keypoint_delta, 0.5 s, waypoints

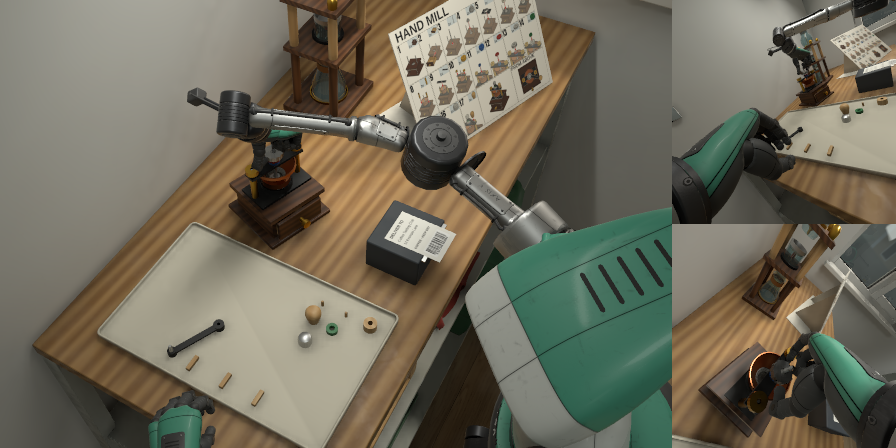R -124 986 962, 0 100 1, 56 -1 83, 27, tips 16 18 107, 16 76 108, 7 43 71, -10 40 61, -22 40 55. L -201 1036 453, 13 83 54, 20 51 -84, 16, tips 15 -32 124, 21 -62 125, 4 -62 125, -13 -63 122, -28 -65 109. Base. Camera 2004, -1 78 63, 100 1 0

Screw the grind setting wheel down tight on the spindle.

R500496504534501487464501511t500500500i500501500m500501503r500500503l501498503 L500499501502503495500498503t500500500i500500500m500499500r500499500l500501500 B500500500
